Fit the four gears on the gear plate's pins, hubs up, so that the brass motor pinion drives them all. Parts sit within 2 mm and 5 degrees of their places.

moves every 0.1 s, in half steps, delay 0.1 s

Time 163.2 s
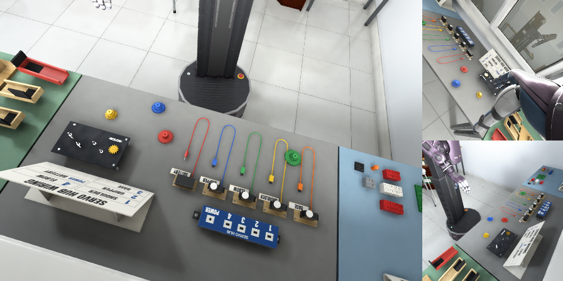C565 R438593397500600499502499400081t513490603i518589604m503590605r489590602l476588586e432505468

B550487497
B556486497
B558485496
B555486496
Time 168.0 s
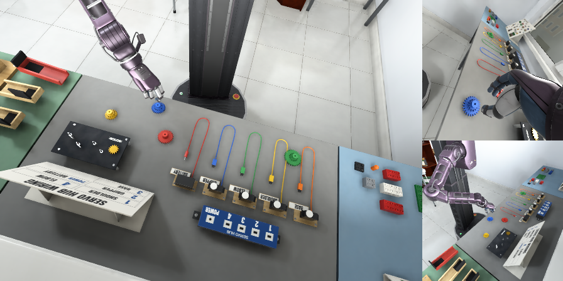C565 R463654362500600500580500439027t513519605i520559606m505559605r492534555l483533550e410590429

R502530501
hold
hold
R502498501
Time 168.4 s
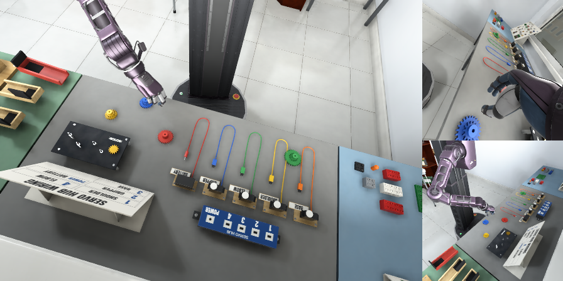C565 R463660362501600500582500443027t513519605i520559606m505559605r492534555l483533550e413595428

hold
hold
R491500505
R476500510
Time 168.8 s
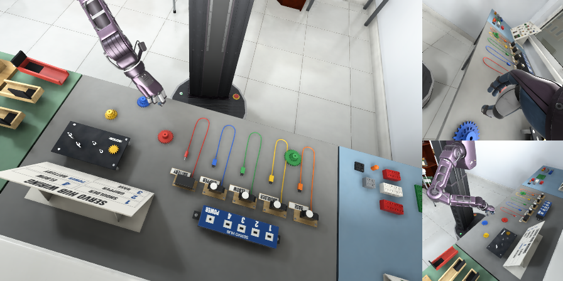C565 R463660362501600500582500443027t513519605i520559606m505559605r492534555l483533550e412595428

R458504517
R445508523
R447520523
R457534519
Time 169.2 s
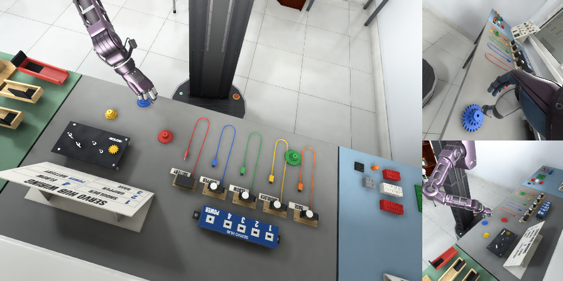C565 R454661366500600500582500443027t513519605i520559606m505559605r492534555l483533550e409589431

R476538512
R492532503
R500520500
R502510501
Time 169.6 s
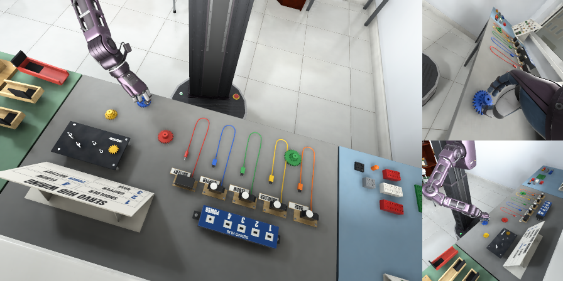C565 R449668368501600500582499443027t513519605i520559606m505559605r492534555l483533550e410590433

R502502501
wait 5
R503498499
hold
hold
